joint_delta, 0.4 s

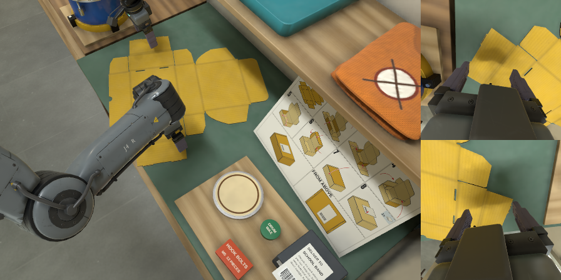R joints 16 28 -36 83 -60 -58 92, 434 -203 863, 14 1 -99, 2 -100 0, 94. L joints 35 16 -37 50 -51 -52 74, 568 203 861, 15 0 -99, 0 -100 0, 94. Torso joints 622. Base. Camera 264 -652 1638, 28 41 -87, 83 -56 -1

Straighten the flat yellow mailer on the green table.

R522504488478443518559500 B500500500
